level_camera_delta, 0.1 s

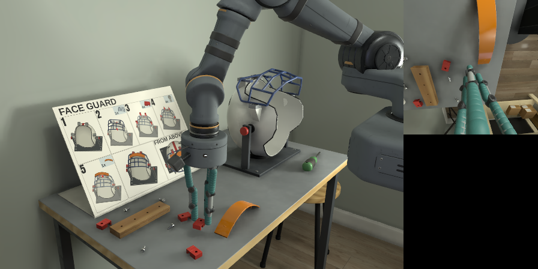R 4 426 691, -1 100 -1, 100 1 4, 24. Camera 472, 0 31 95, 100 0 0

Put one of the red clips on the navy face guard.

R500497500500500500495
